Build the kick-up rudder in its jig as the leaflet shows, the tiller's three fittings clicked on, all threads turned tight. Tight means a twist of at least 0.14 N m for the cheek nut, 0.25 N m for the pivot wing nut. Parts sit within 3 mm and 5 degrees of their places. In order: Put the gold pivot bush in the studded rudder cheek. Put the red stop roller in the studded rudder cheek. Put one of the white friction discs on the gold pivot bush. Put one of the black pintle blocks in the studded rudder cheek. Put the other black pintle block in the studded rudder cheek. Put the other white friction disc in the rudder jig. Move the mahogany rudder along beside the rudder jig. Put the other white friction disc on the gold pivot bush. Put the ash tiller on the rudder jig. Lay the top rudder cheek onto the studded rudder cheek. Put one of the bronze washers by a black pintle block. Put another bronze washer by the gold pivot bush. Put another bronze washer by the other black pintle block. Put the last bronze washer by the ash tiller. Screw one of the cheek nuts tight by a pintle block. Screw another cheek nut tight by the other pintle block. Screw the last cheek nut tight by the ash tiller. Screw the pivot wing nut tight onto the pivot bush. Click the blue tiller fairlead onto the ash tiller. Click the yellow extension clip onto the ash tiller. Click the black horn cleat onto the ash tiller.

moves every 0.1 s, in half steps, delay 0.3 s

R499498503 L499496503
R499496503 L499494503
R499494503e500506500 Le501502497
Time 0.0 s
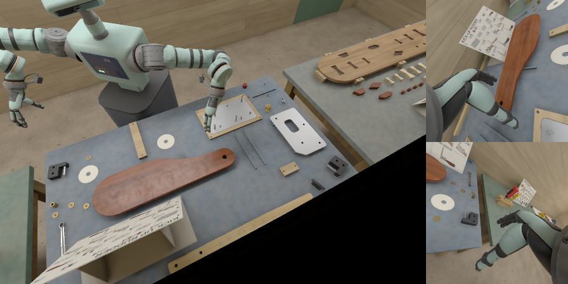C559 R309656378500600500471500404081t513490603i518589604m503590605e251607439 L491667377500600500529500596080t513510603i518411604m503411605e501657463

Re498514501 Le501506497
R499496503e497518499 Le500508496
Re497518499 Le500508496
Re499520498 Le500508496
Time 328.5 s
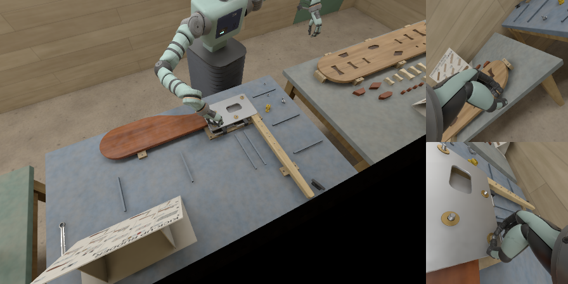C559 R496700394500600500595500468004t514525591i516546592m505537555e431666457 L641674540500600500455500589012t513473604i518448605m503448605e619624634

R498500501500512500500
R498500501500524500500m500501499
R498500501500532500500
R498500501500538500500
R498500501499540498500
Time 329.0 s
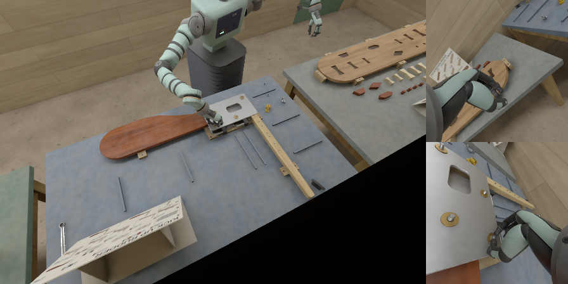C559 R496700394500600500593500462003t514525591i516546592m505537554e429665458 L641674540500600500455500589012t513473604i518448605m503448605e619624634

R498500501499540498500e489496505
R498500501500540500500
R498500501500540500500
R498500501500540500500
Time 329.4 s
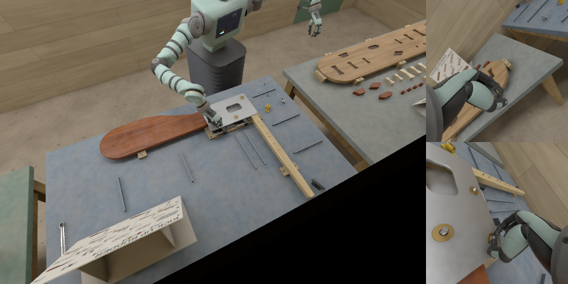C559 R495700394500600500578500438004t513525591i516546593m505538553e426663459 L641674540500600500455500589012t513473604i518448605m503448605e619625634

R498500501500540500500
R498500501500542500500
R498500501500540500500
R498500501498530501500
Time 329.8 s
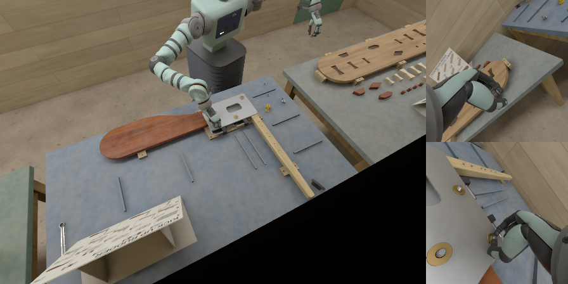C559 R495700394500600500556500417004t513525591i516546592m505538553e425660459 L641674540500600500455501589012t513473604i518448605m503448605e619625634

R498500501498522501500
R498500501500512500500
hold
hold
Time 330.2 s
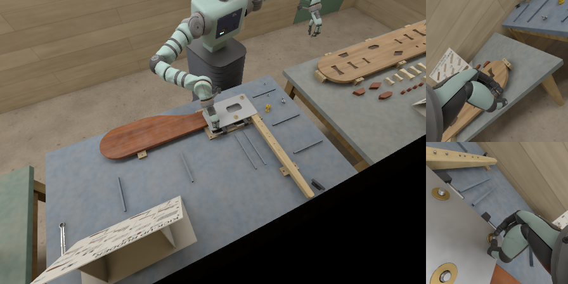C559 R495700394500600499533499406004t513526591i516546593m505538553e426660459 L641674540500600500455500589012t513473604i518448605m503448605e619625634

R499500503500486500500t503509495i502490494
R501500502500472500500t499500500i500499500
R498498501500480500500t500499500i500501500
R498498501500490500500t499498500i500502500
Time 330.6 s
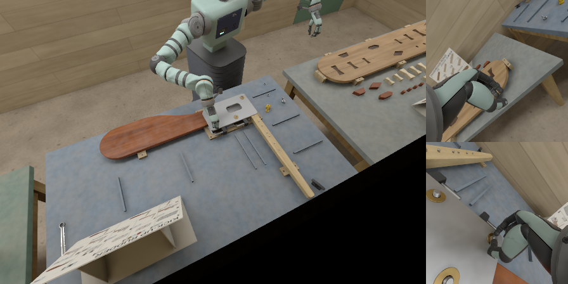C559 R495700394500600500535500406004t513526591i515546593m505538553e426660459 L641674540500600500455500589012t513473604i518448605m503448605e619625634

R495498502500480500500t500497500i500503500
R490498502500468500500t500497500i500503500
R490498502500476500500t500496500i499508499m500499503
Rt501499499i499508498m500499506
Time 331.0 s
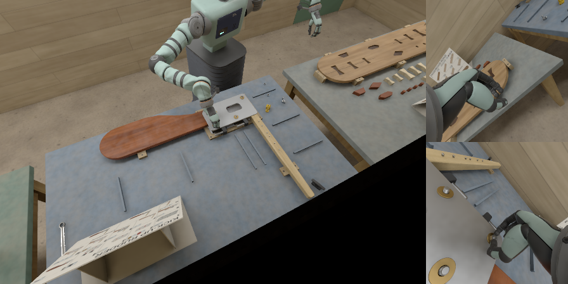C559 R495700394500600500546500411006t513524591i515548593m505538553e424659460 L641674540500600500455500589012t513473604i518448605m503448605e619625634

R499496503500498500500t501502500i499505499m500498506
Rt501503500i500501500m500500505
Rt501503500i500499500m500500504
hold
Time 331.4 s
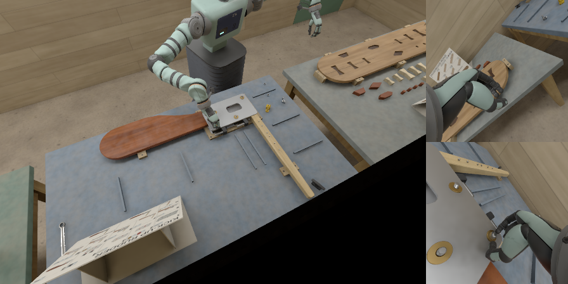C559 R494700394500600500558500418013t513521591i515555592m505537557e423659460 L641674540500600500455500589012t513473604i518448605m503448605e619625634

Ri500499500
hold
R498498501500502500500t500501500i500497500
R502500499500518500500t500504500i501495500
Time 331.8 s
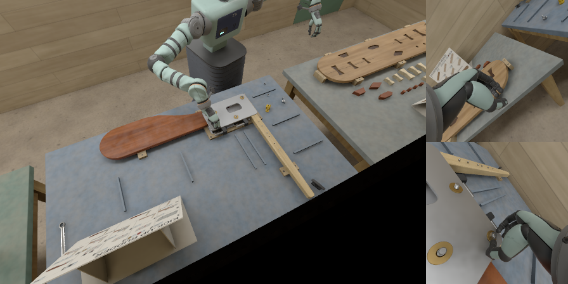C559 R494700394500600500558500419009t514524591i514555592m505536562e423659460 L641674540500600500455500589012t513473604i518448605m503448605e619625634

R506500499500534500500i501495500
R504498500500524500500t500502500i501495500
R503496501t500499499i500495500
Ri500495500
Rt501499499i500495500
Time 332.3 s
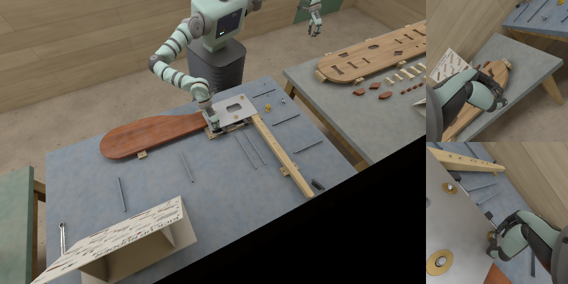C559 R494700393500600500545500411006t514525591i515551592m505536562e425659459 L641674540500600500455500589012t513473604i518448605m503448605e619625634

Rt501501499i500499499
Rt501508497i501495496m500500499
R499498503t502515493i503489492m500500497
R499498503500502500500t502519491i503485490
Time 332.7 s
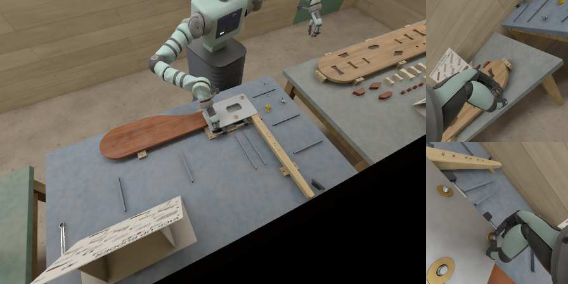C559 R495700393500600500544500410005t514524591i516546592m505536562e425659459 L641674540500600500455500589012t513473604i518448605m503448605e619625634

R500498500500512500500m500500497
R498498501500524500500t503518490i504484489m500500497
R498498501500530500500t503519490
R498498501498534501500m500500497
R498498501498534501500
